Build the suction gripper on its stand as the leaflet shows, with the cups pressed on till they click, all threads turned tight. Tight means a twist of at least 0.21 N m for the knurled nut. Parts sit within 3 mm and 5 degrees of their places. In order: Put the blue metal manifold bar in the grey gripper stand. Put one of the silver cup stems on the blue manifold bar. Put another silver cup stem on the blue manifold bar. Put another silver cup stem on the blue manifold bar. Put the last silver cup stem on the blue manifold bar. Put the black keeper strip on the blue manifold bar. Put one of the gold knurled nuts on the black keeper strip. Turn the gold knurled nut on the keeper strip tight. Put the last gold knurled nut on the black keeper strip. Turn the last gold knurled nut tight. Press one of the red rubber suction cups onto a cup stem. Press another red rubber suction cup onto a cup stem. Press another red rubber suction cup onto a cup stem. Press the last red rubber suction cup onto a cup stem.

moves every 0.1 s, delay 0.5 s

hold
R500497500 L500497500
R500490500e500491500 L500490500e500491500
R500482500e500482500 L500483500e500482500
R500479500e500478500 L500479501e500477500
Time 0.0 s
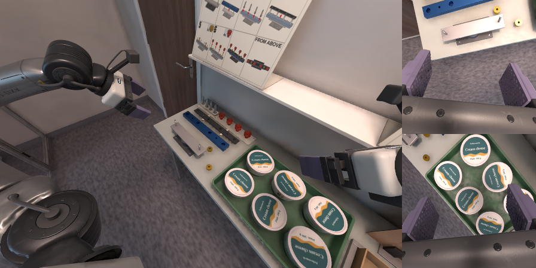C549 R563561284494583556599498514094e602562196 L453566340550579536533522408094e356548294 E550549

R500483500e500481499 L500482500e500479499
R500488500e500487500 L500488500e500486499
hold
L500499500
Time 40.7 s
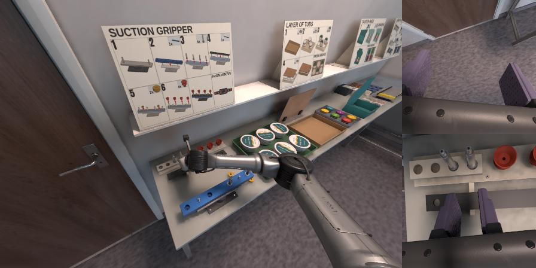C542 R477636354463574555583500556026e575600315 L381569215479579558597522506094e399550109 E476542

hold
R496505505501500500500
R491511511
R487516515
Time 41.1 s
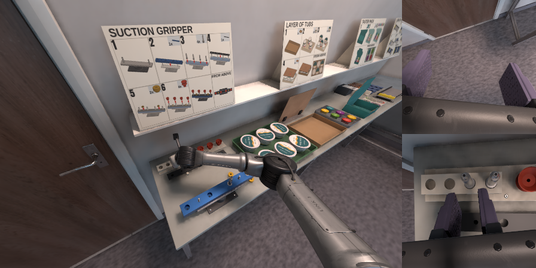C542 R467639358461575553581500559026e565601315 L381569215479579558597522506094e399550109 E476542

R486518518
R488517516
R490513513500500500474
R494508508
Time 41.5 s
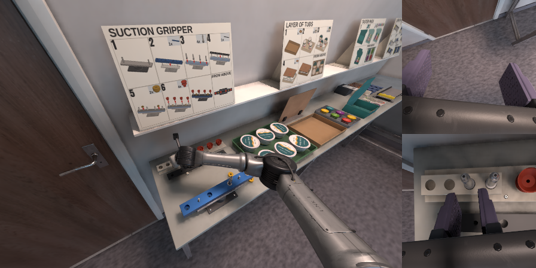C542 R467640359461575553581500559026e564601315 L381569215479579558597522506094e399550108 E476542

R497504504
hold
hold
hold
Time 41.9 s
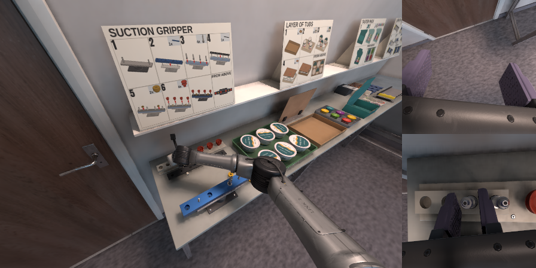C542 R462647366461575554581500559026e556604314 L381569215479579558597522506094e399550108 E476542

hold
hold
R500489500
R501479499
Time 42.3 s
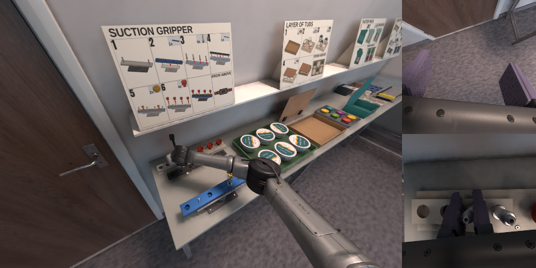C542 R460649368461575553581500559014e553605313 L381569215479579558597522506094e399550108 E476542

R505474495
R512479488500499500500
R521484476e531493504
R530488466500498500500e540494503
R534489462
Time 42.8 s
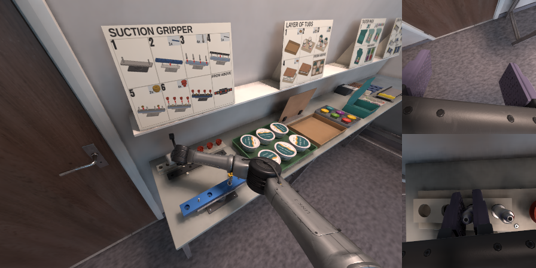C542 R460646368461575554581500559013e553604313 L381569215479579558597522506094e399550109 E476542

R535490461499498500500
R531491464
R527492469500498499500
R522493475
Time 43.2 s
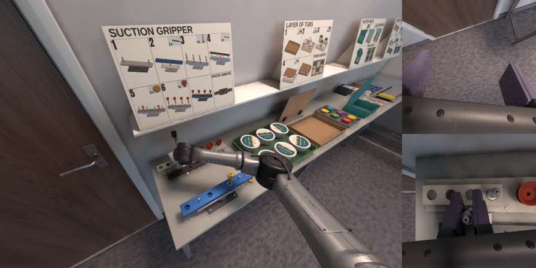C542 R466638361460575553580500560013e562601315 L381569215479579558597522506094e399550108 E476542

R519494478500499500500
R523493473499499500500e525495495
R530491466499498500500e531492493
R534489462500498500500e534492491
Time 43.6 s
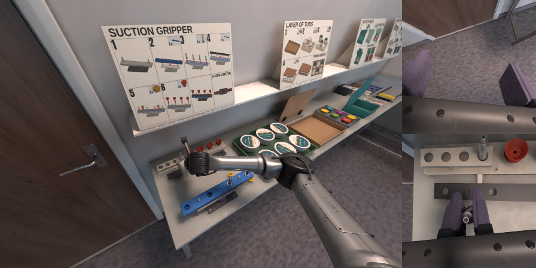C542 R480634345459575552579500562013e579599314 L381569215479579558598521506094e399550108 E476542

R534490461500498500500e533493490
R530493465
R524498472
R515506482500499500500
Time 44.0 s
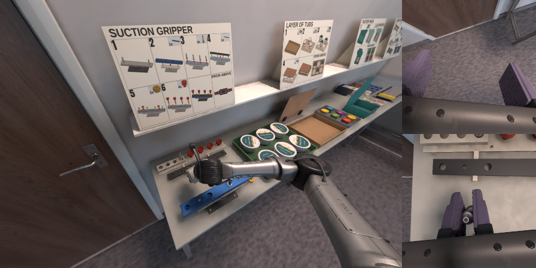C542 R490631334458575551577500563013e589599312 L381569215479579558597522506094e399550108 E476542

R507513491
R502511497
hold
hold
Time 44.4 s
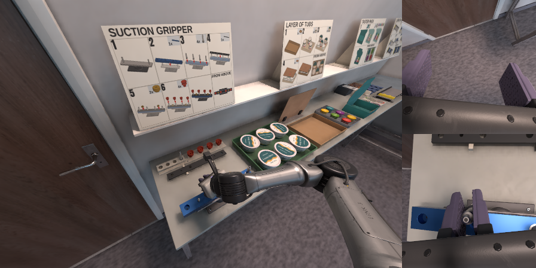C542 R503627319457575551576500565013e603596308 L381569215479579558597522506094e399550108 E476542

hold
R500500501
R500501501
R500502500
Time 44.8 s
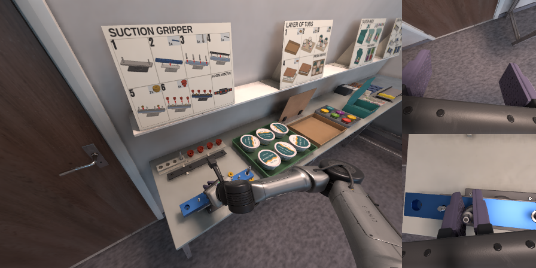C542 R506631315456575550575500566013e607598306 L381569215479579558597522506094e399550109 E476542

R500504500
R500505500
R500506500
R500506500
R500506500
R500505500
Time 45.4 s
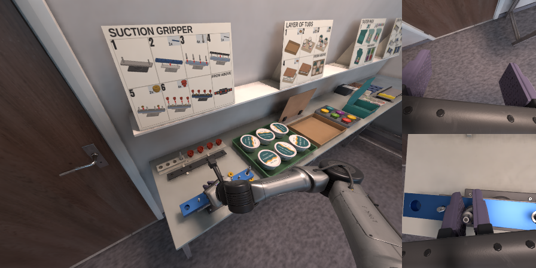C542 R506631315456575550575500566013e607598305 L381569215479579558597522506094e399550108 E476542

R500505500
R500506500
R500505500
R500504500
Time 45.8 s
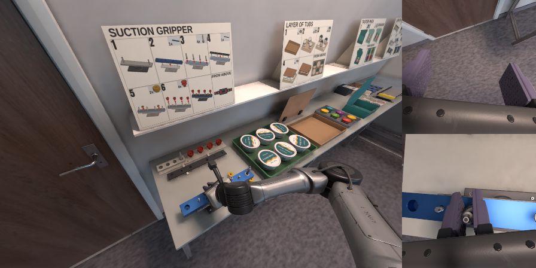C542 R506633315456575550575500566013e607599305 L381569215479579558597522506094e399550109 E476542

hold
hold
R500500500
hold
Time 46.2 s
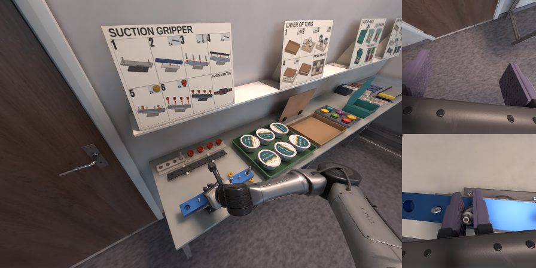C542 R506636315456575550575500566013e607601305 L381569215479579558597522506094e399550109 E476542

hold
hold
R500500500500500500513
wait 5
R500496500
R500486500
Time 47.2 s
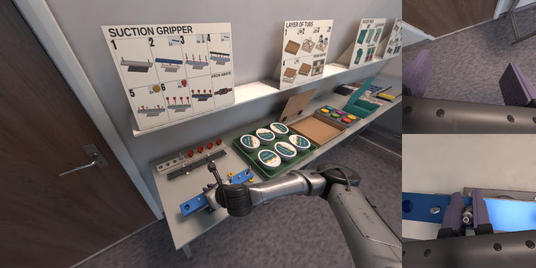C542 R506636315456575550575500566013e607601305 L381569215479579558597522506094e399550108 E476542

R499476503
R496470508
R492473514
R487486520501499500500
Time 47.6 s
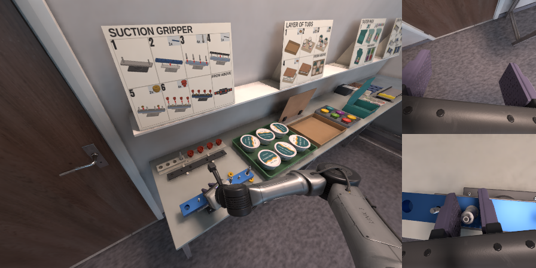C542 R506636315456575550575500566026e607601305 L381569215479579558597522506094e399550108 E476542

R485498524501499501500e489496506
R484507526
R483509529501500501500
R479512534502500502500
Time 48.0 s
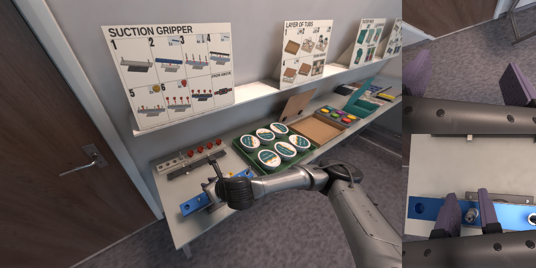C542 R505626317456575550575500566026e606597306 L381569215479579558597522506094e399550109 E476542

R479512535502499502500
R483511528
R485509525501499501500e486502504
R482511530502500502500e482502505
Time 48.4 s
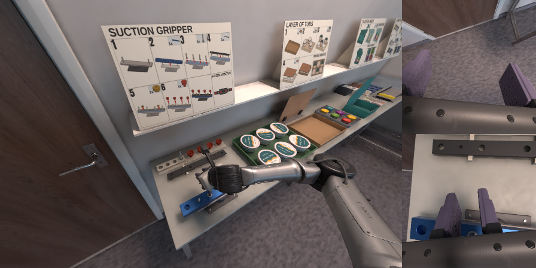C542 R499626328455574550575500566026e602595309 L381569215479579558597522506094e399550109 E476542

R477514538502500502500
R474516542502499502500
R476514540502499502500
R482511531
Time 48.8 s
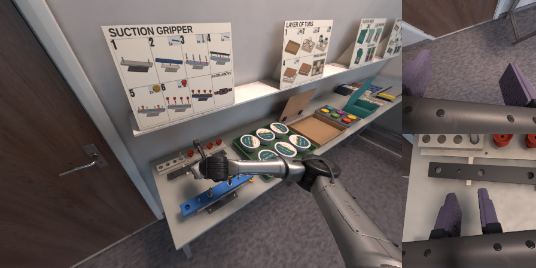C542 R491631341454572551574500567026e595598311 L381569215479579558597522506094e399550109 E476542

R488507520501500501500
R495503509
R499501502
hold
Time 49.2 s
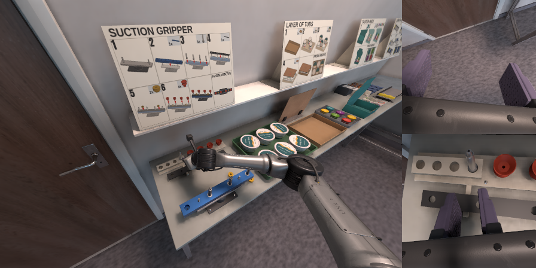C542 R481637357451570553573500568026e585600313 L381569215479579558597522506094e399550109 E476542

hold
R495505505501500500500
R490510510
R485515514
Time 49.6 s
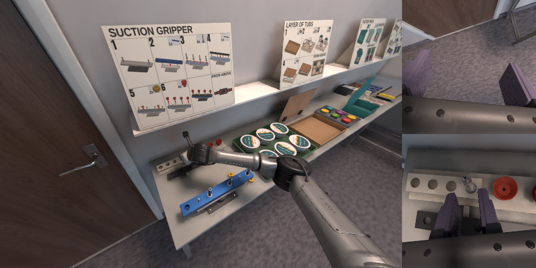C542 R477639364450569553573500568026e577602314 L381569215479579558597522506094e399550109 E476542

R484517516e477503501
R486516515
R489512512501500500474
R493508507
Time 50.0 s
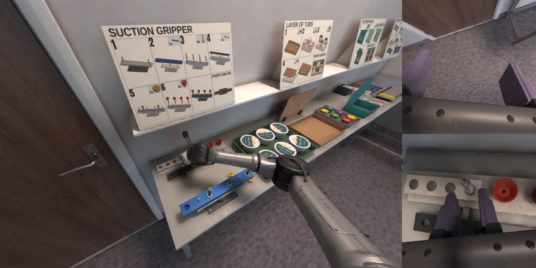C542 R475640365450568554573500568026e576602314 L381569215479579558597522506094e399550109 E476542

R497504503
R499501501
hold
hold
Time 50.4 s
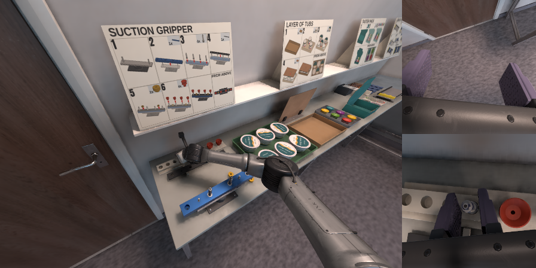C542 R469647372450568554573500568026e567604314 L381569215479579558597522506094e399550109 E476542

hold
hold
hold
R500489500
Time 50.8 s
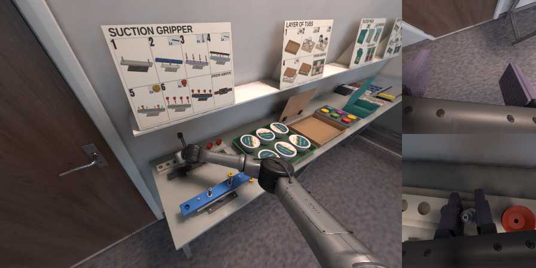C542 R468648373450568554573499568014e564605314 L381569215479579558597522506094e399550109 E476542

R500478499
R502474492500499500500
R504479482500497500500
R507485467500496500500
R508488455499495500500e526496499
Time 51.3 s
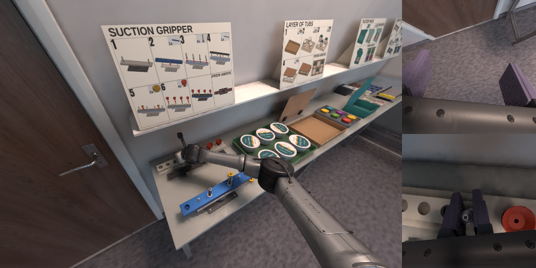C542 R468648373450568554573499568013e564605314 L381569215479579558597522506094e399550109 E476542

R510489449499494500500e527497498
R510489449500493500500e525498497
R509491452500493500500e521500497
R508492458500494500500e517500497
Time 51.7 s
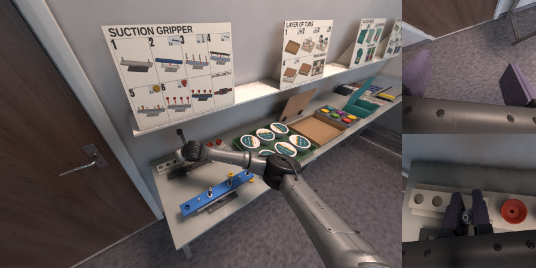C542 R469639368449568553571499570013e568601315 L381569215479579558597522506094e399550108 E476542

R507493466499496500500e512499498
R505493470499496500500e509499498
R506493464500496500500e509500498
R509491454500495500500e510500498
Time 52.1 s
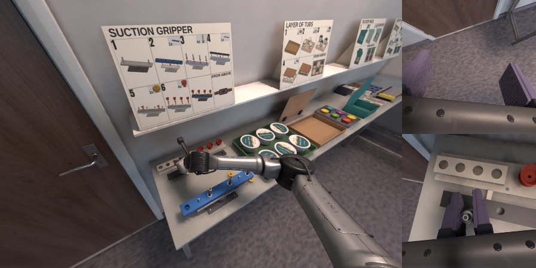C542 R473634347445568549565499576013e579601314 L381569215479579558597522506094e399550108 E476542

R510490448500494500500e509500498
R510490449500493500500e507500498
R509492454500494500500e505500499
R507498461499495500500
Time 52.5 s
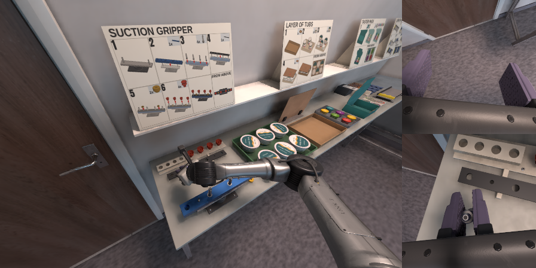C542 R476631332441568544560500580013e585601313 L381570215479579558597522506094e399550108 E476542

R504507475
R502513488500498500500
R500510496
R500504499
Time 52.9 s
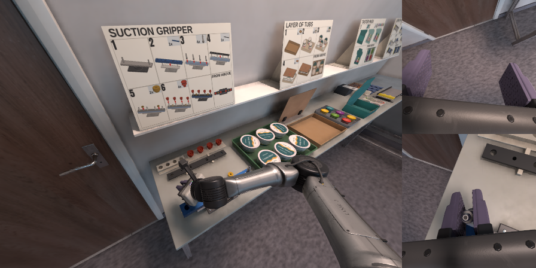C542 R480627311437567540553499585013e588601312 L381569215479579558597522506094e399550108 E476542

hold
hold
R500501501
hold
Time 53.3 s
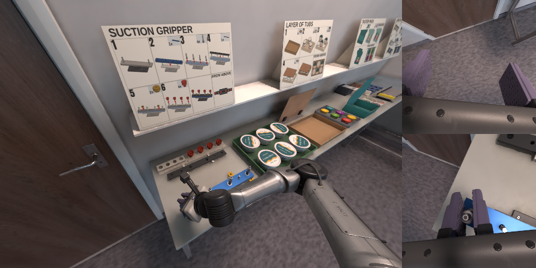C542 R482630302436567537549500587013e589603311 L381569215479579558597522506094e399550109 E476542

R500502501
R500504500
R500505500
R500506500
R500506500
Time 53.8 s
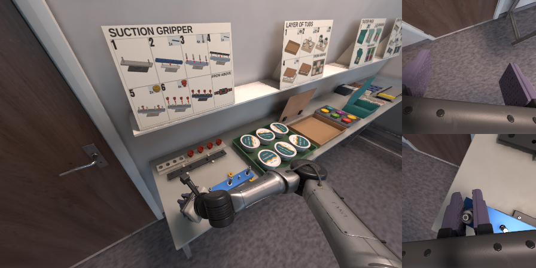C542 R482630302436567537549500587013e589604311 L381569215479579558597522506094e399550109 E476542

R501506501
R501505500
R501506500
R500506501
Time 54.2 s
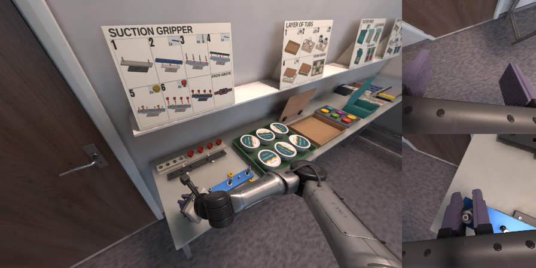C542 R482632302436567537549500587013e589605310 L381569215479579558597522506094e399550109 E476542

R500506501
R501504500
hold
hold
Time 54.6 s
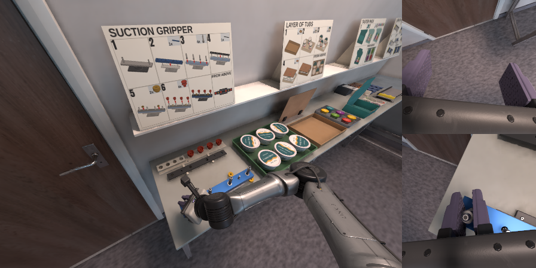C542 R482634302436567537549500587013e590607310 L381569215479579558597522506094e399550109 E476542

hold
R500500500500500500500
hold
hold
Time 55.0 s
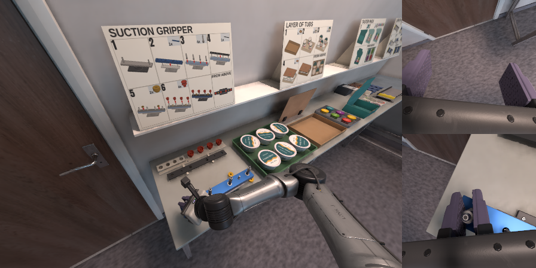C542 R482636302436567537549500587013e590608309 L381569215479579558597522506094e399550108 E476542

hold
hold
hold
hold
hold
R500500500500500500513
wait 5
R500497500
R500488500500500499500
R500477501
R500468501
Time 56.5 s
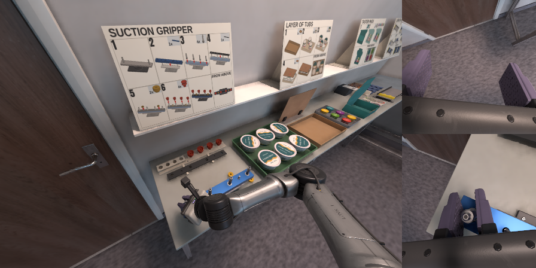C542 R482636302436567537549500587024e590608309 L381569215479579558597522506094e399550108 E476542

R501468502500499499534
R504481507498496497500
R507498515497492494500e512480502
R511510527497487489500
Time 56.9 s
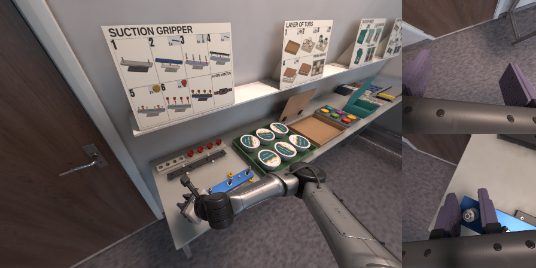C542 R482633302436568537549499587026e590607310 L381569215479579558597522506094e399550109 E476542

R513517537498482485500
R515524544498479481500
R515522548498477481500
R515521550498476480500
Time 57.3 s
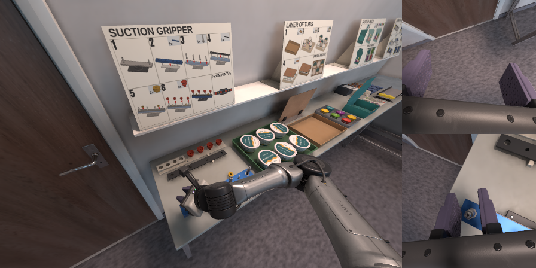C542 R483623304437570533546500589026e589600312 L381569215479579558597522506094e399550109 E476542

R516521550499476480500
R516521549499476479500
R514520550500476479500
R509518553502476480500
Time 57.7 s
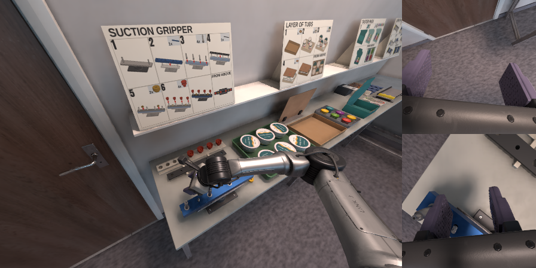C542 R488630320449584515520495598057e594591313 L381569215479579558597522506094e399550109 E476542

R504515552504477481500
R501511542504481484500
R499506529504487489500
R499503515503493494500
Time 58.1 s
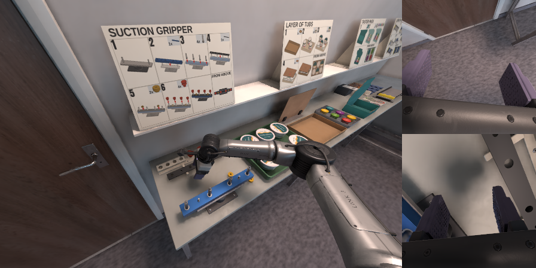C542 R495639341473596499484497599060e587586315 L381569215479579558597522506094e399550109 E476542

hold
hold
hold
hold
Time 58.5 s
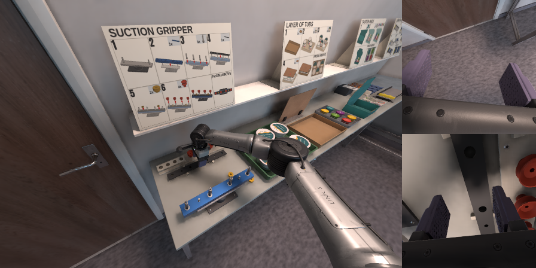C542 R497645360498600498456501590060e568585318 L381569215479579558597522506094e399550108 E476542

R499509499501500501500
R499519499
R499524498500501501500
R499521499500501501460
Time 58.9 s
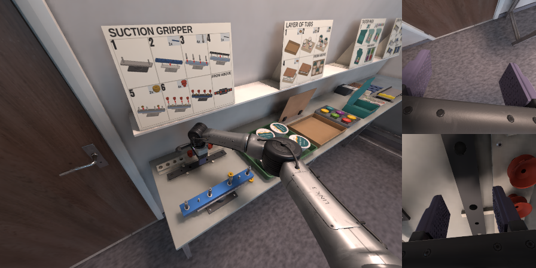C542 R497645363501600500452501588060e563585318 L381569215479579558597522506094e399550109 E476542

R500515500500500500460
R500507501500500500460
R500502500
R500501500500500500460
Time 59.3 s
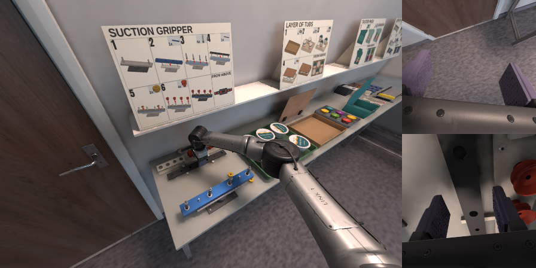C542 R497650363500600501452500588060e563587318 L381569215479579558597522506094e399550109 E476542

R500501500500500500460
R500500500500500500460
hold
hold
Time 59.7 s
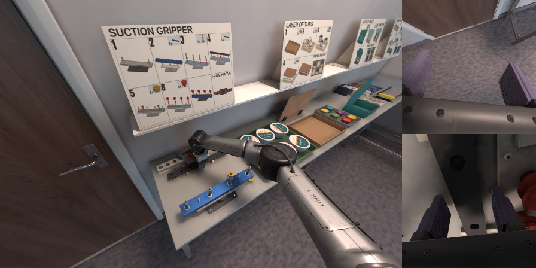C542 R496656362500600500453500588053e562591317 L381569215479579558597522506094e399550109 E476542

hold
hold
hold
hold
